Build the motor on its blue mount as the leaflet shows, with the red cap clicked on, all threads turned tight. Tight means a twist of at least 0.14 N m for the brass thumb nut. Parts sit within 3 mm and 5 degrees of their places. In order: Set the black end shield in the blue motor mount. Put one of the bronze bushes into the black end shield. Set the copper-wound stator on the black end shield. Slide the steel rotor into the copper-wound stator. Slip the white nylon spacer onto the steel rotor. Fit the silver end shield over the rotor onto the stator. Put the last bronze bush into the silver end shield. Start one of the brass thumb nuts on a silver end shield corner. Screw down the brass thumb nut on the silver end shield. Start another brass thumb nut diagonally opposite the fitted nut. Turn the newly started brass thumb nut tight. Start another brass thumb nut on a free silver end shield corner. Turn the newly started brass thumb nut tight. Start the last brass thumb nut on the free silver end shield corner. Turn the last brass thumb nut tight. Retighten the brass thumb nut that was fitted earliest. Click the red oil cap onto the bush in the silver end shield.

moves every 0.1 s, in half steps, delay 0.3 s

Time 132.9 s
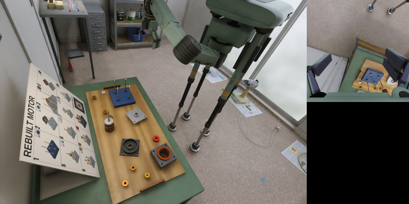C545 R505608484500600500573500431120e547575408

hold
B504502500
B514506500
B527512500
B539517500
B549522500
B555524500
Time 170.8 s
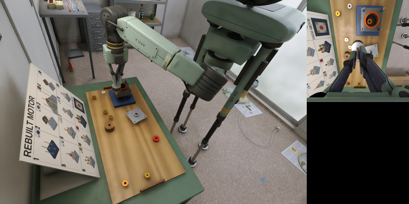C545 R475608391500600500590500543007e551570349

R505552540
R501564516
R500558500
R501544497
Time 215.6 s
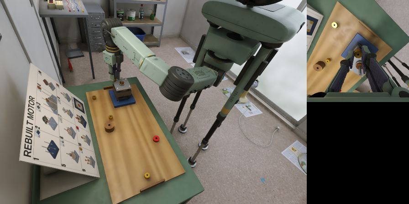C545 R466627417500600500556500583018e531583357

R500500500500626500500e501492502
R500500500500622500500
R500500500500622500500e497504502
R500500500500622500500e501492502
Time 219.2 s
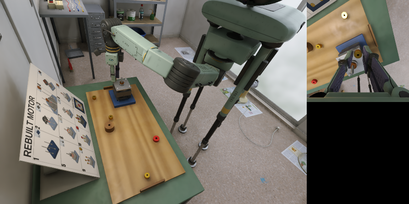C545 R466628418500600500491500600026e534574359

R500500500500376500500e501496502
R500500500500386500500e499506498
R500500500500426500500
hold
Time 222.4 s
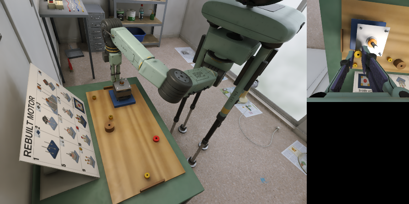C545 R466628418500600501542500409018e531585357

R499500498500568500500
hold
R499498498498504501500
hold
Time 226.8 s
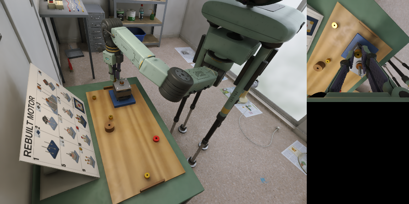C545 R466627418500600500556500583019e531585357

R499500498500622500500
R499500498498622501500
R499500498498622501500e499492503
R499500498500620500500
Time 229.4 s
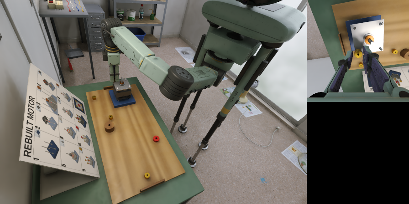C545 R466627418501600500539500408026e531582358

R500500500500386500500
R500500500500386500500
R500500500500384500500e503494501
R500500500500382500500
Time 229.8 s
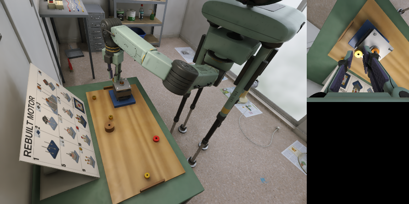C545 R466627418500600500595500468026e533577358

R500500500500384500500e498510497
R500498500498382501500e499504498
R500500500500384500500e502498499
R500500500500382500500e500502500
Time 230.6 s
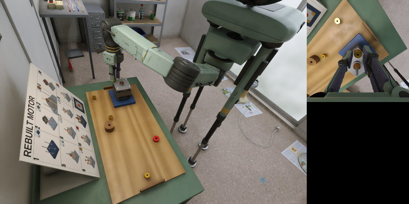C545 R466627418500600500530500595026e534574359

R500502500500392500500e499504498
R500500500500432500500
R500500500500474500500
hold
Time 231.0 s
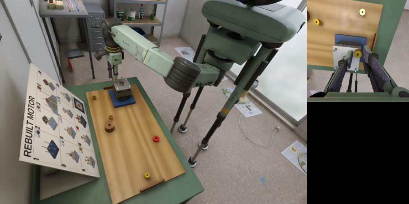C545 R466628417500600500440500580026e534574359

R500500500
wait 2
R500500500500524500486
R500500500500552500500
R500500500500584500500
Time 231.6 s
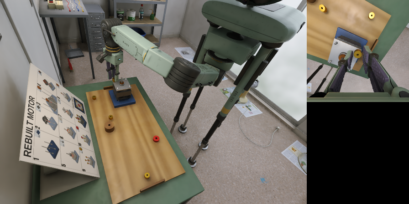C545 R466628418500600500425500566026e534574358

R500500500500606500500
R498500501500616500500
R498500501500616500500e487532499
R498500501500616500500
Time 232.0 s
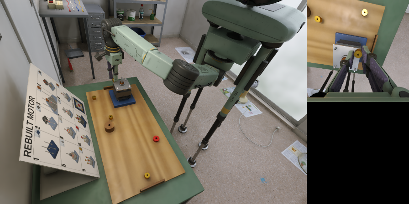C545 R467627417500600500451500587019e534577358

R498500501500616500504
R498500501502616499500e500500500
R498500501502620499500
R498500501500618500500
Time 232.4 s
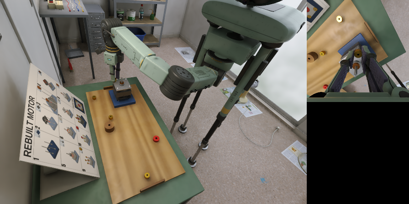C545 R466627417500600499533500594018e532583357

R498500501500614500500e503492501
R498500501500618500500
R500500500500616500500
R500500500502620499500e502496499
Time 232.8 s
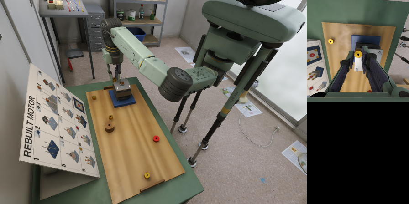C545 R466628418500600500588500547018e531585357

R498500501502616499500e504488499
R498500501500618500500
R498500501500616500500e500502500
R500498500500616500500e503492501
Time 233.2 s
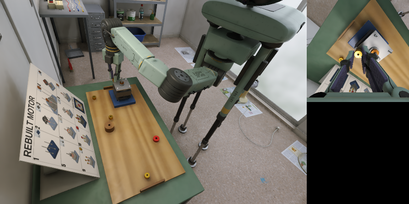C545 R466628418500600500589500454018e531584357

R499498498501618502500
R499498498501618502500
R497498499500608500500
R498498501500570500500
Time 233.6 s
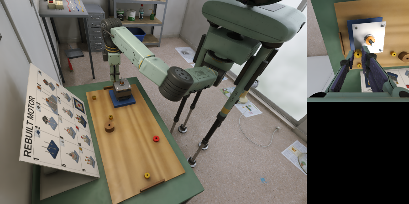C545 R466628418501600500524500403018e531583358

hold
hold
hold
R500500500500500500500
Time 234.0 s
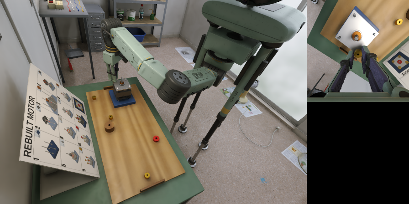C545 R467628418501600500454500411019e530587357

hold
hold
hold
R500500500500500500510
R500500500500500500507
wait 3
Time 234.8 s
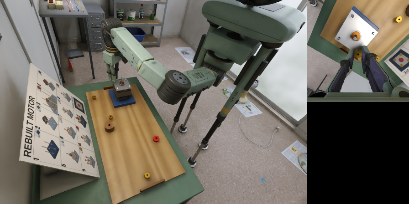C545 R467628418501600500452500412019e530587357

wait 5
R496480498498478501510
R491464494498452501500
R477472491501430502500
R463494484501414502500
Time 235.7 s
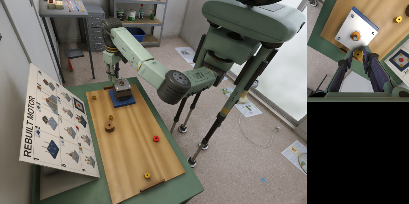C545 R467628418501600500452500412026e530587357

R456512481500408500500
R456520481500406500500
R459522481500406500500
R458524480500404500500
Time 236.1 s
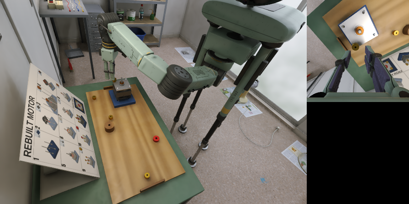C545 R462623416500600500497500400036e530582359

R459524481499406503500
R459528481499404503500
R463532484498404501500
R468536485500408500500
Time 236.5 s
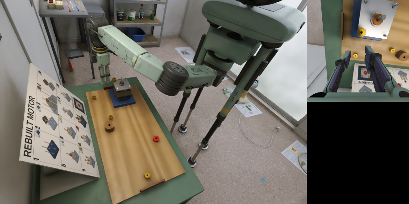C545 R453627412501600500561500421036e527581362

R471538488499408503500
R475542488499404503500
R480548492500404500500
R486550493500408500500
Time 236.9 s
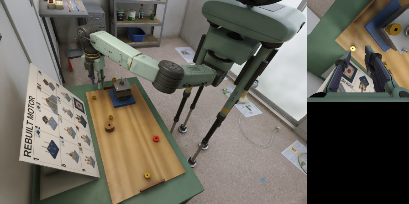C545 R445634408501600500598499479036e524583365

R491546497498414501500
R496540498498424501500
R500524500501454502500
hold
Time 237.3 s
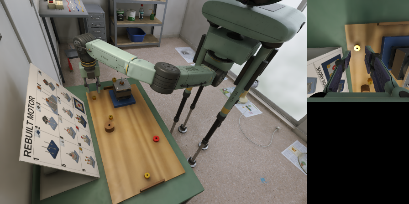C545 R441644406501600500589499545036e522585367

R499500498500498500500
hold
R500500500
R502502499
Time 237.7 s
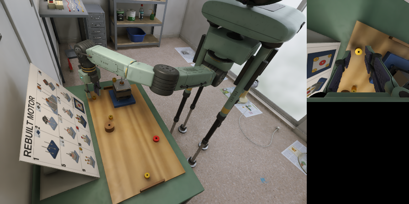C545 R440649406500600500567500574036e522587366

R501514502
R502526503500500500492
R502524503
R501514502
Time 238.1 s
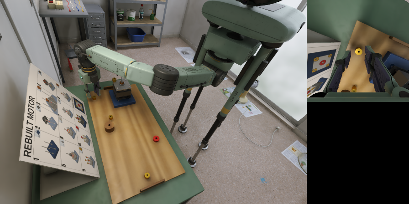C545 R440649406500600500567500574036e522587367

hold
hold
R500500500500500500484
hold
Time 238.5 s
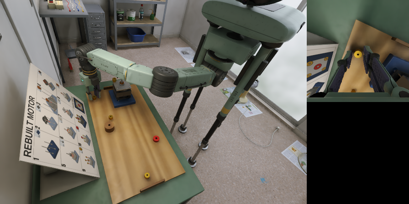C545 R441654406500600500567500574028e522589366

hold
hold
hold
hold
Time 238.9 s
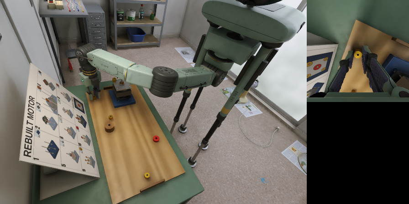C545 R441654406500600500567500574019e522589366

R500472500500478500504
R504442499500452500500
R516416502500426500500
R528406503500408500500
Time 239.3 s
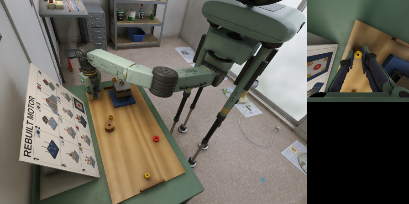C545 R441654406500600500566500575019e522589366

R544404505500398500500
R560414504500398500500e542454477
R578424506502396499500e545478463
R587438505501398497500e550484460
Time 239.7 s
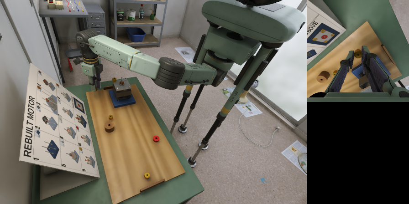C545 R445636407499600500515500599019e525579366

R593448506501396497500e553482460
R596454508501396497500e554484462
R601456508501398497500e558484464
R598464507502398499500e554494465
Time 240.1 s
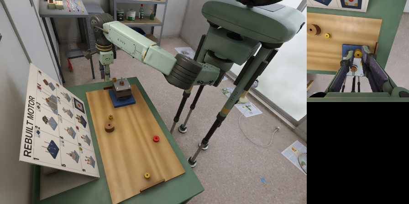C545 R459622408499600500451500587019e535571359

R580502505502398499500e547500469
R555542504502404496500e538500478
R528558503502424496500e514520481
R510548501502448499500e498528487
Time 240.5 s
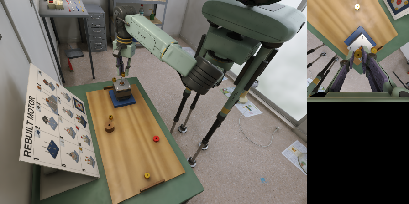C545 R480613410498600499405499530019e548568352

R500532500500470500500e495522492
R500514500e498508497
R500504500e500502500
hold
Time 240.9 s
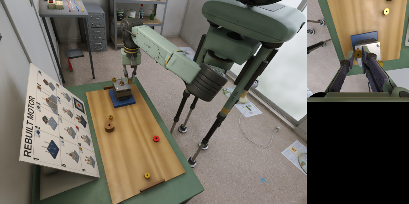C545 R487623410500600500404500472019e552571348

R500500500
hold
hold
R500502500
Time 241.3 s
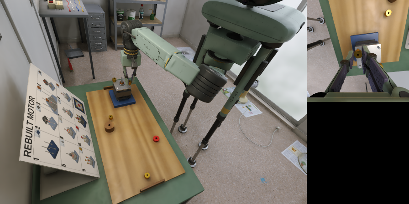C545 R487624410500600500405500470019e552572347

R501504502
R501508502
R500510500
R500512500
R500512500
R500512500
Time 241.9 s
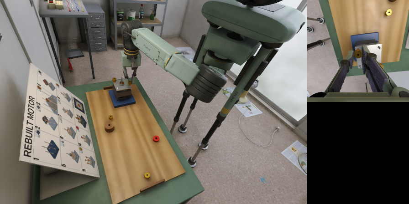C545 R487625410500600500405500470019e551572347

R500508500
R500504500
hold
hold
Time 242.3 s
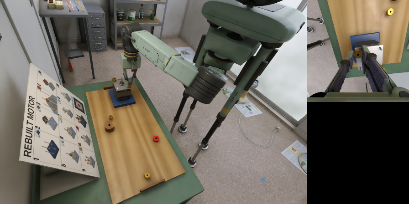C545 R487627410500600500405500470019e551573347

R500502500500524500500
R500502500500552500500
R500502500500586500500
R500502500500608500500e485544491
R500502500500620500500
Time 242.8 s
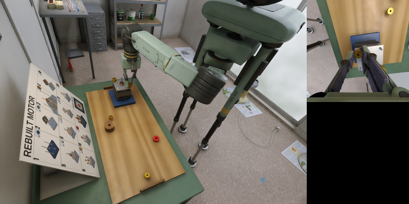C545 R487628410500600500403500475019e551574347

R500502500502624499500
R498502501502624499500e496514498
R498502501500626500500e500500500
R498502501500624500500e503492501
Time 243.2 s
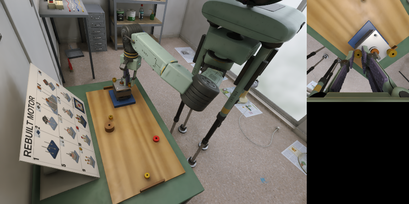C545 R487628410500600500411500546019e548581345

R498502501500622500500
R499502503500624500500e502500499
R499502503500624500500
R499502503500622500500e502498499
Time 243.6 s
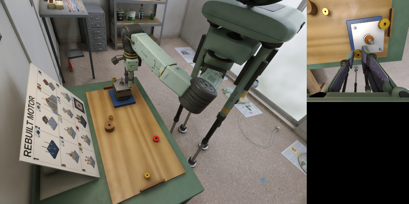C545 R487628410500600500480500598019e548583345

R499502503502622499500e500500500
R499502503502622499500e500500500
R499502503500626500500e498500501
R499502503500624500500e500498500
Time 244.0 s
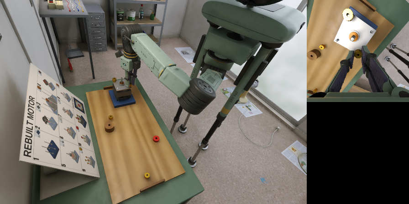C545 R487628410500600500564501577019e548583345

R501502502500620500500e502498499
R501502502500624500500e497508499
R501502502500622500500e502500499
R501502502500622500500
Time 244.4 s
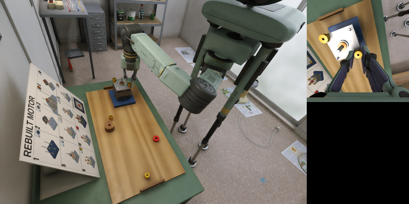C545 R487628410500600500600500499019e548583345

R501502502500622500500e501494502
R501502502500622500500e502500499
R501502502500622500500e501494502
R501502502499622498500e498500501
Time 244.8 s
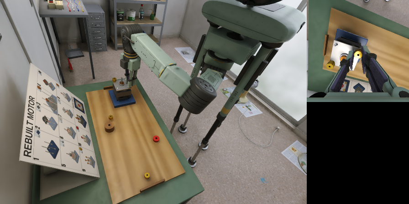C545 R487628410499600500561500421019e547584345

R501502502500614500500
R500502500500572500500
R500502500500530500500
hold
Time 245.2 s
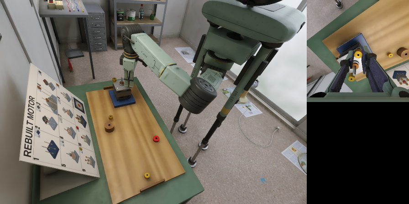C545 R487628410500600500477500403019e548583345

hold
R500500500500474500510
R500498500500446500507
R500498500500414500500
